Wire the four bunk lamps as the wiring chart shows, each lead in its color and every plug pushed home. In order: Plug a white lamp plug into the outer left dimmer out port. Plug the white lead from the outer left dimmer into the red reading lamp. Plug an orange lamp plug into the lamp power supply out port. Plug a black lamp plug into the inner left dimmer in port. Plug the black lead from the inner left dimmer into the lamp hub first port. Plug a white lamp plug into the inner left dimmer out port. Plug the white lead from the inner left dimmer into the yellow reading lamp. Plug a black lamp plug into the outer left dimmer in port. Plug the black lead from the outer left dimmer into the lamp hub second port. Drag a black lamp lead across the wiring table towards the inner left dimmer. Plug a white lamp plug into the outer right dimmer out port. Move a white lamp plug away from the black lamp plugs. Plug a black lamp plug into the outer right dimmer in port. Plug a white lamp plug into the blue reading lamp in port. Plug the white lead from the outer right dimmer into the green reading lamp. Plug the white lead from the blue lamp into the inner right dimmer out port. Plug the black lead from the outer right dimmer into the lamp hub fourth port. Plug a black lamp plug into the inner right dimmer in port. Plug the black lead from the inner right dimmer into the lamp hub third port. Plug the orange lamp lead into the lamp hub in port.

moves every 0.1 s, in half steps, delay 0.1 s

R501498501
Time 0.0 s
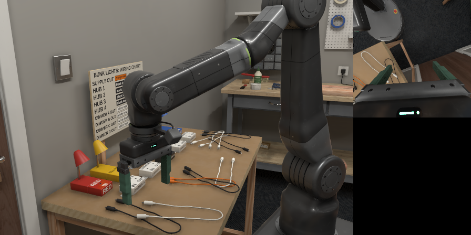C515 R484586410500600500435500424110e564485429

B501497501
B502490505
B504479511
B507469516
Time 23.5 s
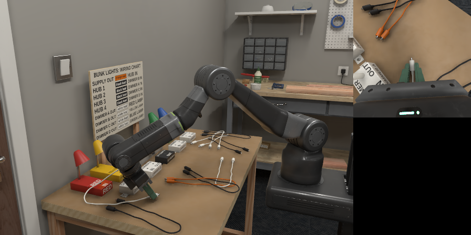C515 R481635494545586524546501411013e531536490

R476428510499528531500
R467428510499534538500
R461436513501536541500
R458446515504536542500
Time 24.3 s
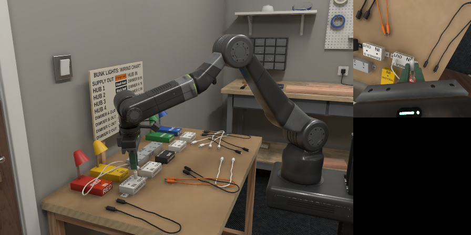C515 R464610499501599516492516402013e546513499

R452476517511536542500
R452482517513536541500
R453486518515536542500
R453490518517536541500
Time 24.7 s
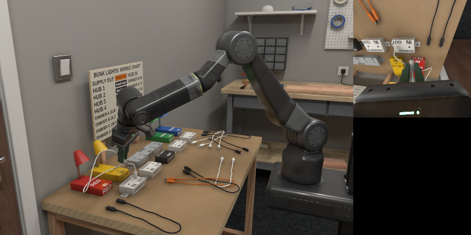C515 R453606503477593528460517410013e549511499

R453496518519536540500
R453504518519536540500
R456510519520536539500
R457518518522536538500
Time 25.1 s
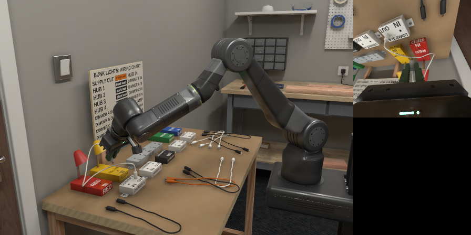C515 R441606507461576552429511430013e543519494

R459528517523536535500
R465542516522534534500
R473554513521530527500
R484554509515520517500
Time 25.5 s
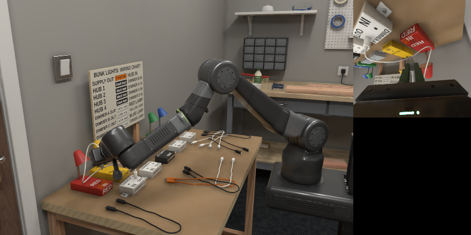C515 R433614510460558571414503449013e534531490

R492548507
R499532503501502502500
R503520501
R503508501498500501500
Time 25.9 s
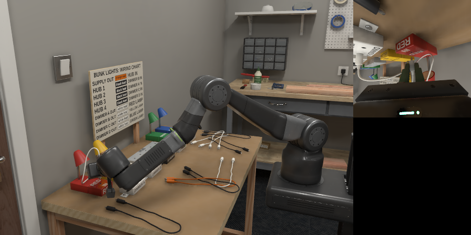C515 R431623511462553576411500455013e528544488

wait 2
R503498501
hold
R503504501
R503510501
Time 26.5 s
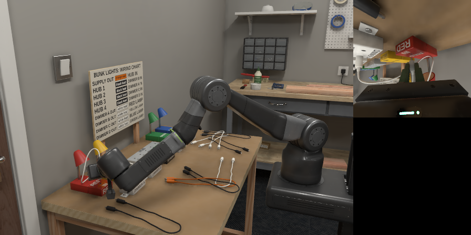C515 R431624511462553575411500455013e528545488

R501512502
R501510502
R503510501
R503512501
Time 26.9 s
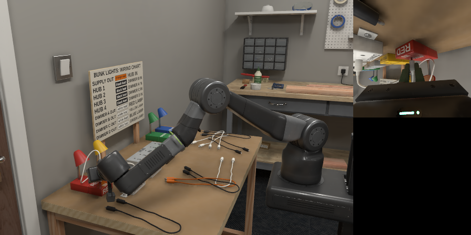C515 R431627511462553576411500455013e527546487

R502516503
R502518503
R502520503
R502518503
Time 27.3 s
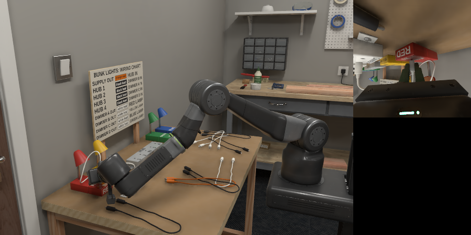C515 R431628511461553576411499455013e527547487

R502510503
R502502503
R502500503
R502498503
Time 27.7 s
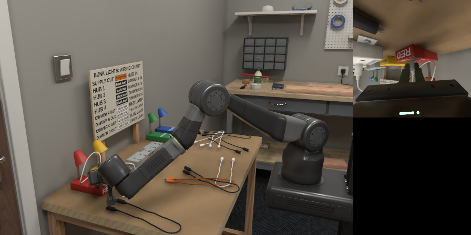C515 R431629511462553576411500455013e527548487

R502496503
R502496503500500500500
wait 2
R502496503500500500515
hold
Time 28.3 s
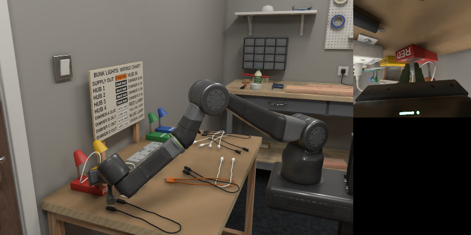C515 R431629511462554575411500455013e527547487

hold
hold
R503498501
hold
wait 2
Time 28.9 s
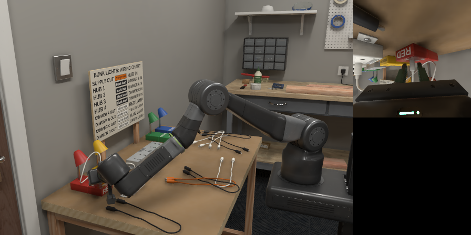C515 R431629511462553576411500455028e527547487

R513484479
R524466458
R533438446495500499500
R535422449487500494500
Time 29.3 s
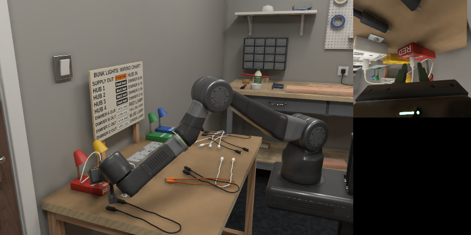C515 R434624505462554575411500455028e529544485

R540422465473500486500
R541434483460500479500
R543444494452502477500
R547456498451502475500
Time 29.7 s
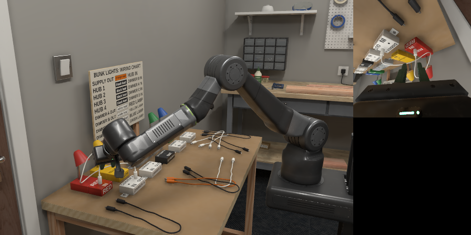C515 R444607498471577557411500455028e541524487

R549464504450500474500
R551470507450500474500
R551476512448500475500
R552482514448502475500
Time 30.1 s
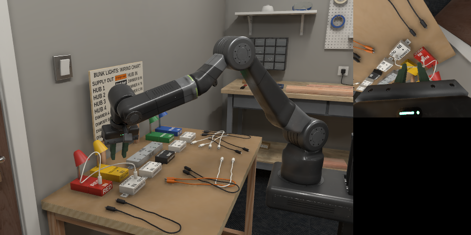C515 R454601499488596524411500455028e547512498

R551486516451510475500
R550490517453516479500
R550492517454524481500
R548496518455530482500
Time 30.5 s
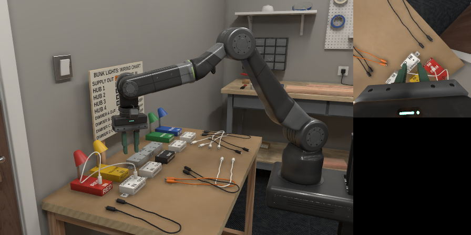C515 R465598502503599488406499465028e550507509

R546498519457534486500
R545500522457534490500
R545502522459536494500
R544504520460538495500
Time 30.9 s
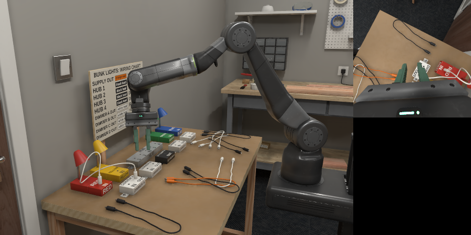C515 R474599506503590456400499491028e555502520

R543506521462540499500
R541506522464542502500
R542508524466544506500
R542512524467544507500
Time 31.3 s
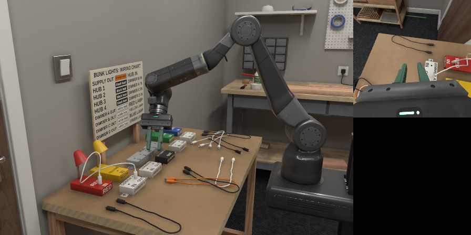C515 R483601511484574435403500523028e563497529

R540514525473546509500
R538516526478548510500
R541518527484550509500
R541522527490552506500
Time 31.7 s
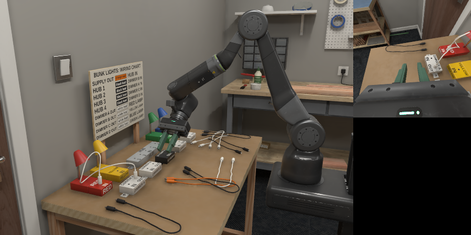C515 R492604517454561435418500557028e571493535

R539526528495554503500
R538528529498556501500
R537532527500554500500
R534534526500554500500
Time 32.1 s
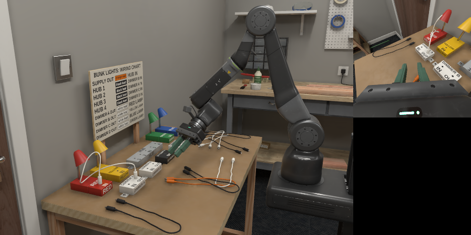C515 R500611523431558458448500585028e577490536

R530538524500554500500
R526540522500550500500
R519544521500548500500
R514548520500544500500
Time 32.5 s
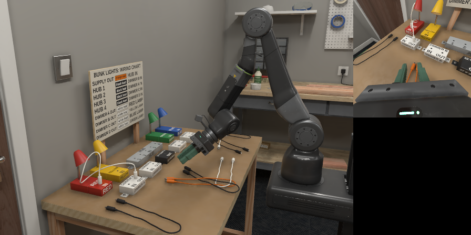C515 R505619527421559483480500598028e574492539

R507548517500530500500
R502546511501514502500
R499530505501506502500
hold
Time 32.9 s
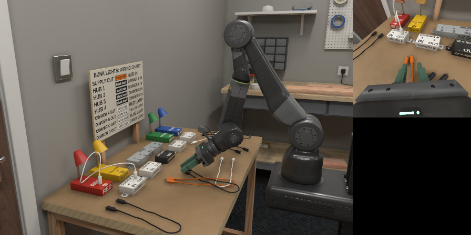C515 R506630530419559499499500600028e558503545

hold
R493504500499500491488
R483510498498500480500
R477510497498500473500
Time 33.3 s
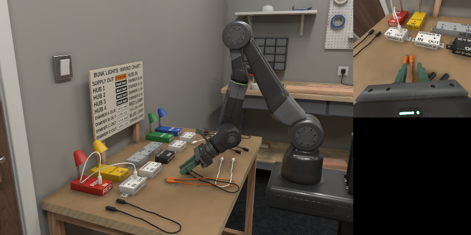C515 R505631530422563499499500600028e558502544

R476508498500498468500
R478508501501500469500
R483506507502502480500
R491502505502502492500
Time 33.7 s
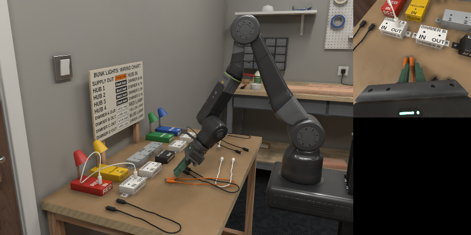C515 R499633530438578499499501600016e564497535

R498500501
hold
hold
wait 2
R502500496499498503500
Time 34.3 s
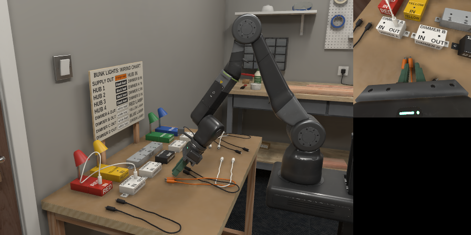C515 R499633531438579499500500600016e563497534

R499498498500498507500
R498496501501498509500
R496496500501496513500
R493496500499496519500
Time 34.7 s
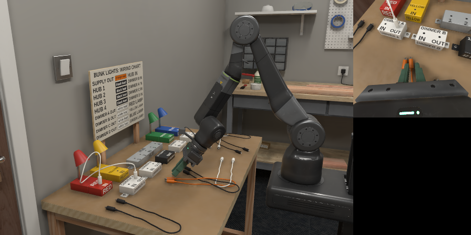C515 R498633530436576499498500600016e562498537

R491496501500496523500
R491496501499494526500
R492500498499494526500
R495508499499496519500
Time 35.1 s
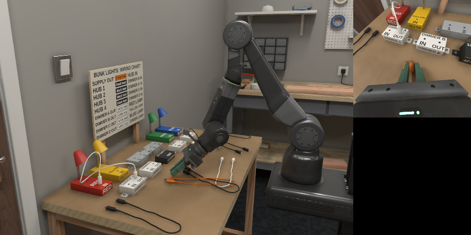C515 R496632530423563496494500600016e555504544

R499516498499496510500
R500520500499498505500
R500522500
R502514499
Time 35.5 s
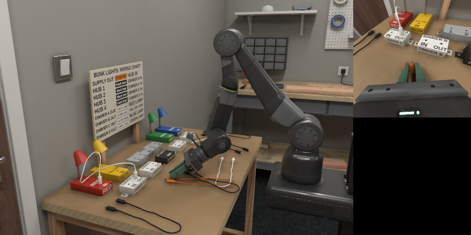C515 R495636530419558494492500600016e549511547

R502504499
hold
R503498501500500500485
hold
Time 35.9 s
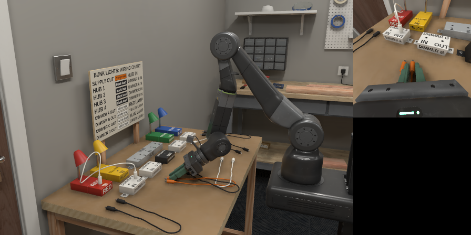C515 R495638530418558494492500600016e548511547

hold
hold
hold
hold
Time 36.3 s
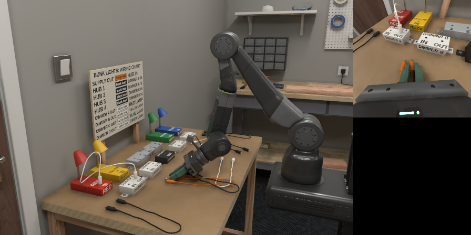C515 R495638530419558494492500600013e548511547

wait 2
R501482502500494496500
R499464503501488490500
R501462506502482487500
R502470508503480485500
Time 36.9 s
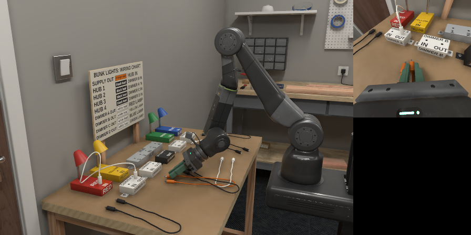C515 R495633530422561489486500599013e557503545

R501476513503478482500
R500478516505478481500
R499478519508478482500
R497478518508478482500
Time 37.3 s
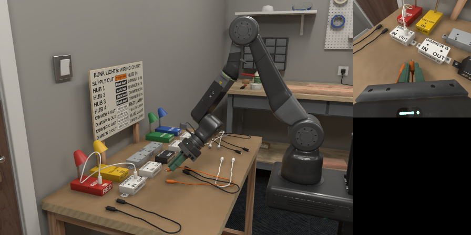C515 R495628534433571478469501595013e566496538

R498480520510476481500
R498480524514468476500
R498478529516462472500
R500480535518460471500
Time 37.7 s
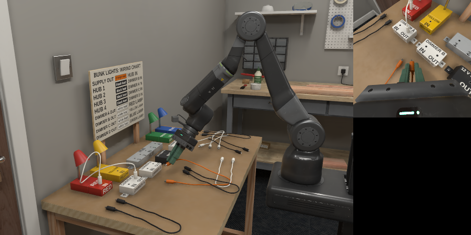C515 R494623539451582472449500586013e568494535

R499482538521458472500
R500484539524458474500
R500486539525458476500
R500488539526458478500
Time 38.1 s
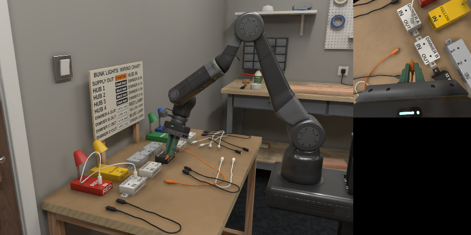C515 R494620547474593474428500569013e566496535

R499490542528458481500
R499490542530458485500
R496490541531458486500
R496494541532458488500
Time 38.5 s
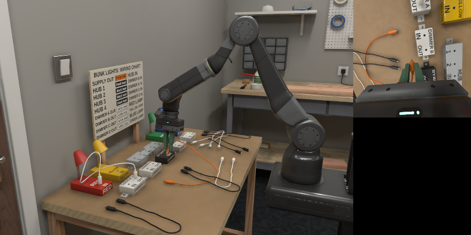C515 R493617557496600492408500539013e560499533

R497496543533458490500
R496496541534458494500
R496500541535458496500
R496502541535458500500
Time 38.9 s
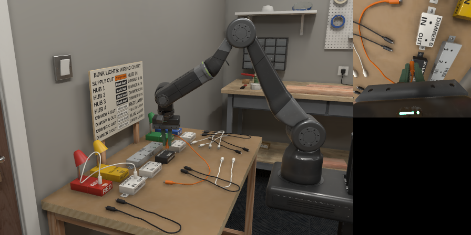C515 R491616567501599517400500507013e558500531

R495502540534458503500
R495504540534458506500
R496508537533460509500
R497512530530464508500
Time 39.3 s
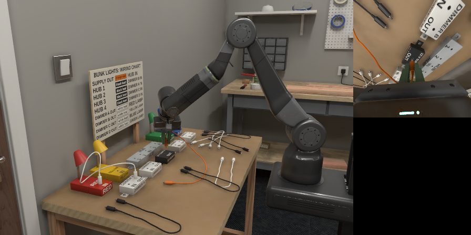C515 R490617576490591541403500476013e558500531

R497516523524468509500
R498520517517476509500
R502522511508486507500
R502520503504494502500
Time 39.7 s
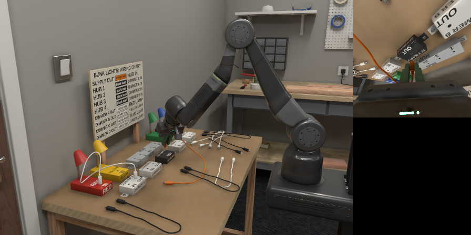C515 R489621580476583551410501457013e557501533

R501514502
R503508501
R503502501
hold
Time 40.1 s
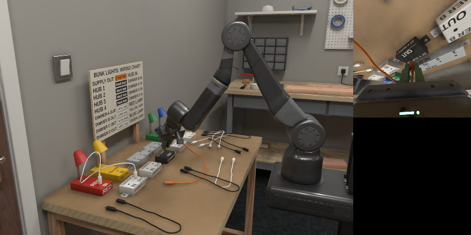C515 R489624580474582552411501455013e555503535

hold
hold
hold
R502504499
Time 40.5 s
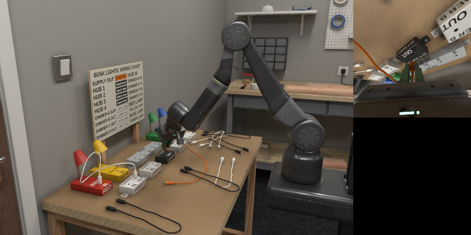C515 R489624581474582551411501455013e555503535

R501510502
R501512502
R501510502
R503510501
